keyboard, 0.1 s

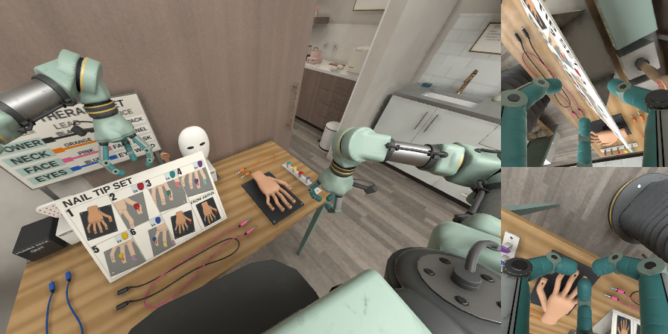R 250 468 335, 0 100 0, -83 0 -55, 21, tips 0 -19 133, 16 10 133, -16 9 133. L -352 333 381, 7 99 -10, -55 12 82, 66, tips 0 41 147, 35 -20 147, -35 -20 147. Base. Head -23 42. Camera 1490, 0 67 74, 100 0 0

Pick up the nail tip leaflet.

L> f10 s1 x23 thumb 0 -4 0 index -4 2 0 middle 4 2 0
